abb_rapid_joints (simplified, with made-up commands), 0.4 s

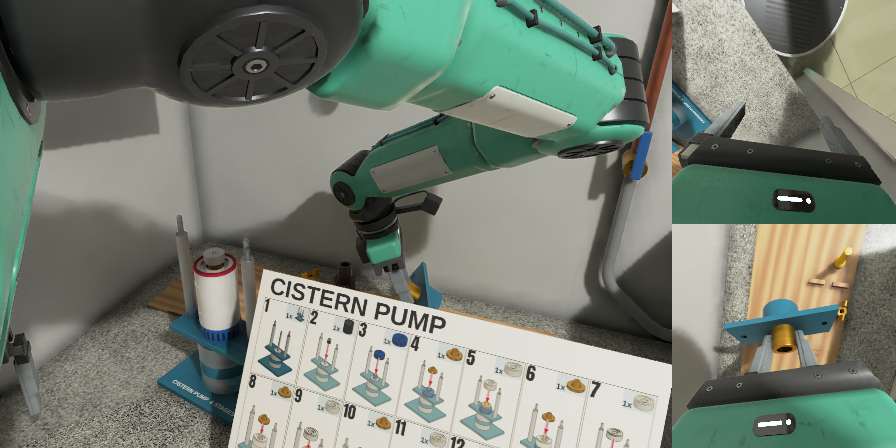R joints 43 65 -75 83 57 -76 -39, 477 -586 878, -16 -34 -93, -90 43 0, 33. L joints 13 10 -54 116 18 -115 61, 347 3 942, 0 0 -100, 0 100 0, 110. Torso joints 836. Base. Camera -203 -198 1402, 83 -32 -46, -36 -93 0
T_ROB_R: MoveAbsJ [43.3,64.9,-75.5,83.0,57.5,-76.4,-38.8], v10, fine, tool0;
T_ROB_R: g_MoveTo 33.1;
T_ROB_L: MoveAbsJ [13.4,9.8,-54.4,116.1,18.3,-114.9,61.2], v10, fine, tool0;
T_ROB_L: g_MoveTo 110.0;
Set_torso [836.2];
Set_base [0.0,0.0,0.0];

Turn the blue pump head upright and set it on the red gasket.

T_ROB_R: MoveAbsJ [39.0,71.1,-71.1,83.5,72.2,-61.7,-52.0], v80, fine, tool0;
T_ROB_R: g_MoveTo 0.1;
Set_base [0.0,-0.1,0.0];
